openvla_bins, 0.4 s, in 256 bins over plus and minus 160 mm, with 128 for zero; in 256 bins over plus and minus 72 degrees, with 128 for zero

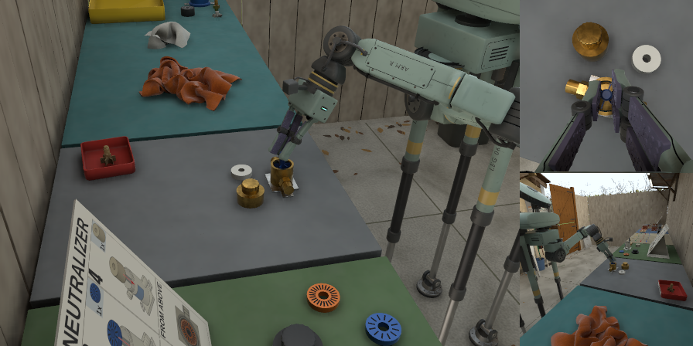R 49 -49 1075, -49 84 23, -49 -49 72, 12. Base. Camera 1484, 2 -83 -55

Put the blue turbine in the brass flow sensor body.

128 132 130 128 128 128 19 128 128 128
